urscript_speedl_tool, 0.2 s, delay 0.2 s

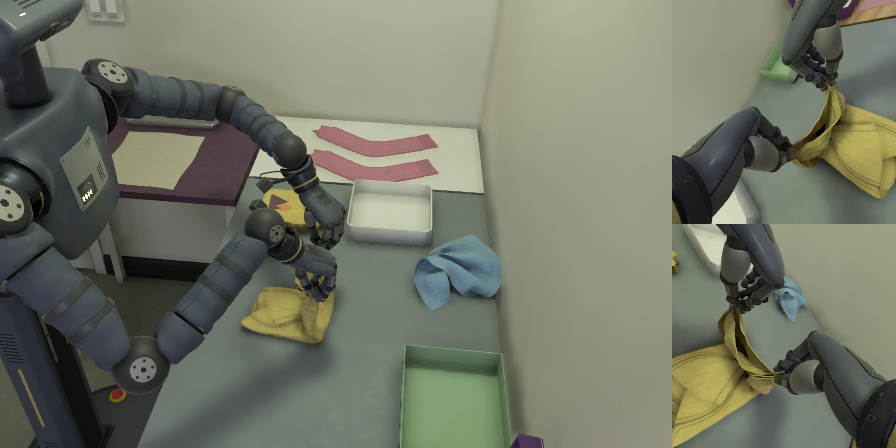R -39 908 979, -5 100 0, 92 4 40, 0, tips 15 39 125, 22 50 126, 4 47 126, -13 47 122, -27 48 109. L -25 908 1115, -4 100 0, -80 -4 60, 0, tips 15 -38 125, 20 -50 125, 5 -48 126, -13 -47 122, -28 -48 110. Base. Camera 1042, 1 60 80, 100 -1 0

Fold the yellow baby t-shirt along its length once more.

speedl(in_tool([-0.038, 0.070, -0.009, 0.14, 0.04, 0.00]), a=5) # right
rq_move(255) # right
set_thumb([0.000, 0.000, 0.000]) # right
set_index([0.000, 0.000, 0.000]) # right
set_middle([0.000, 0.000, 0.000]) # right
set_ring([0.000, 0.000, 0.000]) # right
set_little([0.000, 0.000, 0.000]) # right
speedl(in_tool([-0.044, -0.071, -0.008, -0.10, 0.07, 0.00]), a=5) # left
rq_move(255) # left
set_thumb([0.000, 0.000, 0.000]) # left
set_index([0.000, 0.000, 0.000]) # left
set_middle([0.000, 0.000, 0.000]) # left
set_ring([0.000, 0.000, 0.000]) # left
set_little([0.000, 0.000, 0.000]) # left
set_base([0.000, 0.000, 0.00])
